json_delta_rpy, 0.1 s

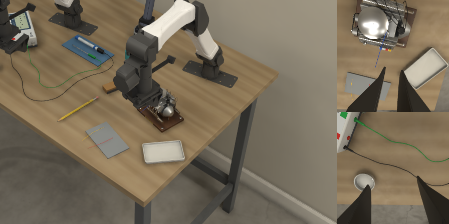R 398 -296 971, -6 -3 -100, 1 100 -3, 75. L 413 252 977, -5 1 -100, 36 93 -1, 24. Camera 1548 826 2188, -65 -30 -70, -46 89 5

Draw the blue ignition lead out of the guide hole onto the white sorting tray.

{"left": {"position": {"x": -2.7, "y": -7.9, "z": -7.7}, "rotation": {"roll": 0.0, "pitch": 0.6, "yaw": -3.1}}}
